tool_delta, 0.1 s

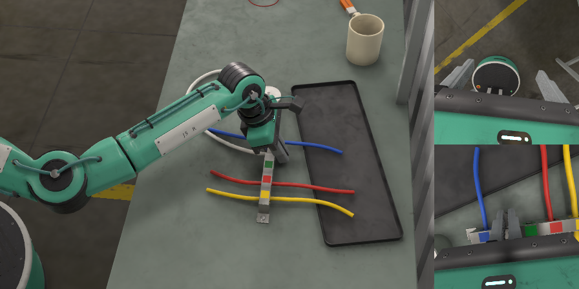R 87 1080 900, 39 92 -5, -14 0 -99, 6. L -386 919 1374, 0 100 0, 60 0 -80, 110. Camera 1107, -3 76 65, 100 4 0

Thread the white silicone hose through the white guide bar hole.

R501500500500500500494 L500500500500500500500
